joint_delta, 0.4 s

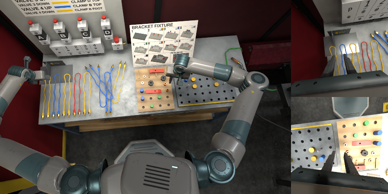R joints 77 44 -93 108 -103 82 -100, 566 -223 97, 1 0 -100, 25 97 0, 36. L joints 81 69 -98 83 -97 56 17, 657 581 108, 31 0 -95, 1 -100 0, 34. Torso joints 790. Base. Camera 146 15 1199, 29 -4 -96, -9 -100 2

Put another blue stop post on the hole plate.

R489377500536483531657503 B500500500
